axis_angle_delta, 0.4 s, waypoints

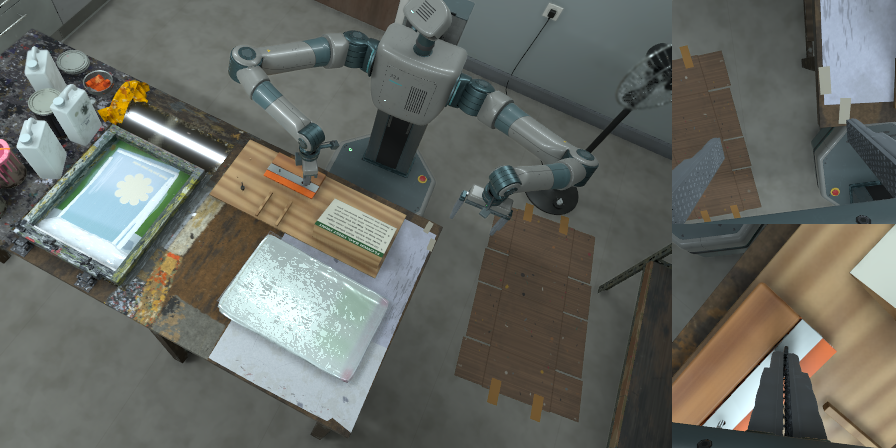R 545 -202 55, 0 0 -100, 86 51 -1, 3. L 523 379 186, 0 0 -100, 0 -100 0, 128. Base. Camera 1447 122 1579, -46 -9 -88, -39 91 11

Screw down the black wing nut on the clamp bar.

right position: 0.0 0.0 0.0; rotation: 0.00 0.00 -1.00 36.0; gripper: 4.2
left position: 0.0 0.0 0.0; rotation: -0.97 -0.22 -0.03 0.1
base: 0.0 0.0 0.0
